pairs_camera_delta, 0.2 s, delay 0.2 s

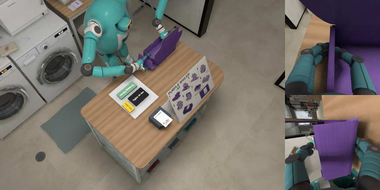R 50 -277 1993, 67 -38 64, -23 71 67, 100, tips 0 -59 146, 12 58 147, -12 58 147. L 253 -425 2126, 59 75 30, -66 67 -35, 4, tips 0 10 145, 12 -11 146, -12 -11 146. Base. Camera 2575, -4 -48 -87

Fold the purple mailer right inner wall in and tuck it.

R: position x=+13 y=-16 z=+0 rotation rx=-8.6 ry=-5.5 rz=+4.0 grip=-3 index index_x=+0 index_y=-3 index_z=+0 middle middle_x=+0 middle_y=-2 middle_z=+1 | L: position x=+2 y=+7 z=+9 rotation rx=+0.0 ry=+0.1 rz=-0.8 grip=-4 thumb thumb_x=+0 thumb_y=-9 thumb_z=-4 index index_x=+0 index_y=+8 index_z=-2 middle middle_x=+0 middle_y=+7 middle_z=-2 | base forward=+0 left=+0 turn_left=+0.0
